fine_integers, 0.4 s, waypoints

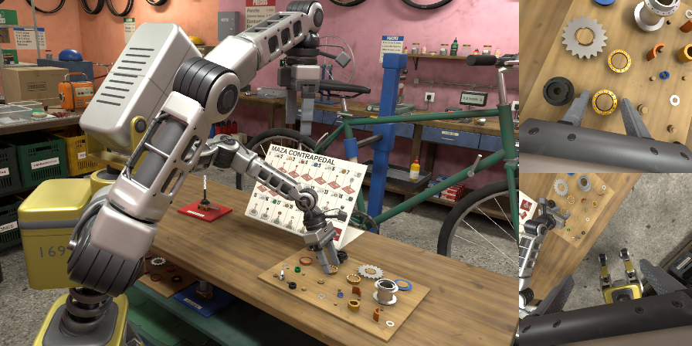R 403 26 497, 0 0 -100, 0 -100 0, 110. L 589 226 32, 33 -31 -89, -67 -74 0, 53. Base. Camera 167 -807 661, 18 94 -31, 98 -18 3
40273,2587,49725,-31406,0,-13,11000,58870,22630,3228,27029,-10482,6449,5257,0,0,0

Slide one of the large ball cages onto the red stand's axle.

40272,2582,49728,-31406,1,-14,11000,58877,22607,3272,27034,-10503,6493,2863,-1,-1,-2
